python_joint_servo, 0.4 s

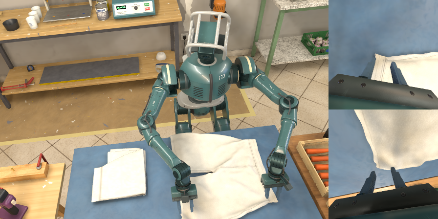R joints 84 28 -86 58 -107 67 33, 683 -218 67, 40 2 -92, 0 100 2, 42. L joints 92 24 -105 57 -89 66 35, 657 196 51, 26 0 -96, 0 -100 0, 42. Torso joints 326. Base. Camera 1229 -295 1289, -70 2 -72, 10 99 -6
right.servo_j([1.462, 0.484, -1.505, 1.013, -1.861, 1.175, 0.575])
right.gripper.move(0.042)
left.servo_j([1.605, 0.416, -1.837, 0.997, -1.558, 1.152, 0.610])
left.gripper.move(0.042)
torso.move(0.326)
base.move(0.000, 0.000, 0.000)

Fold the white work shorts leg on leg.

right.servo_j([1.425, 0.452, -1.523, 0.965, -1.878, 1.149, 0.566])
left.servo_j([1.566, 0.402, -1.841, 0.969, -1.568, 1.119, 0.605])
